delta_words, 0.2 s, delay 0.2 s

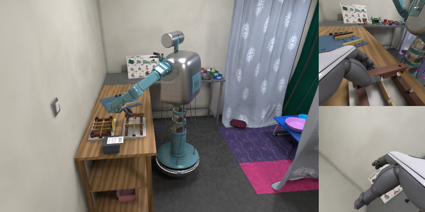R -83 618 2375, -95 -7 30, 31 -11 95, 96, tips 15 -12 123, 21 106 124, 4 106 125. L -254 941 1635, 71 71 6, 7 2 -100, 15, tips 15 -32 124, 22 -61 125, 4 -62 125. Base. Camera 1020, -1 47 88, 100 1 0

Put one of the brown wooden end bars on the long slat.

R right 0 L down 9 tipaway 0 close 14t502481494i498512496m500506498 B500500500
